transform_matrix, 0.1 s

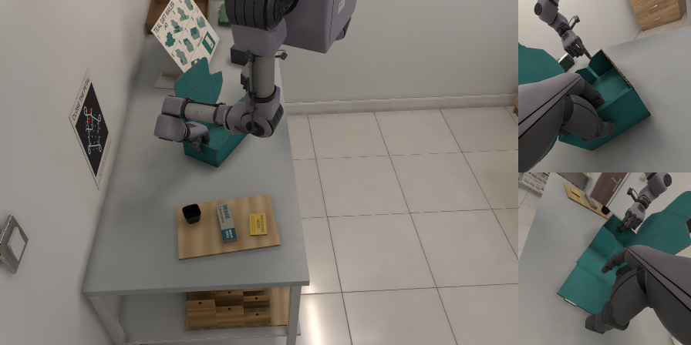R 302 -293 48, 2 16 -99, 8 98 16, 53, tips 15 2 124, 25 96 126, 5 44 74, -11 40 66, -27 37 59. L 329 72 56, 0 -11 -99, 9 99 -10, 8, tips 15 -34 125, 21 -57 126, 5 -57 126, -11 -41 64, -27 -38 59. Base. Camera -337 1004 1110, 30 -62 -72, -91 -42 -2
right matrix: -0.996 0.084 0.016 0.302 0.086 0.984 0.159 -0.293 -0.002 0.159 -0.987 0.048; gripper: 0.053; thumb: 0.015 0.002 0.124; index: 0.025 0.096 0.126; middle: 0.005 0.044 0.074; ring: -0.011 0.040 0.066; little: -0.027 0.037 0.059
left matrix: -0.996 0.085 0.004 0.329 0.084 0.991 -0.105 0.072 -0.013 -0.105 -0.994 0.056; gripper: 0.008; thumb: 0.015 -0.034 0.125; index: 0.021 -0.057 0.126; middle: 0.005 -0.057 0.126; ring: -0.011 -0.041 0.064; little: -0.027 -0.038 0.059
base: 0.000 0.000 0.000

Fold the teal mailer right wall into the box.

right matrix: -0.996 0.084 0.016 0.301 0.085 0.984 0.156 -0.300 -0.002 0.157 -0.988 0.035; gripper: 0.039; thumb: 0.015 0.013 0.112; index: 0.024 0.086 0.121; middle: 0.005 0.043 0.074; little: -0.027 0.038 0.059
left matrix: -0.996 0.084 -0.009 0.327 0.084 0.991 -0.104 0.071 0.001 -0.105 -0.994 0.051; gripper: 0.000; thumb: 0.015 -0.040 0.123; index: 0.020 -0.053 0.125; middle: 0.005 -0.054 0.124; ring: -0.011 -0.041 0.067
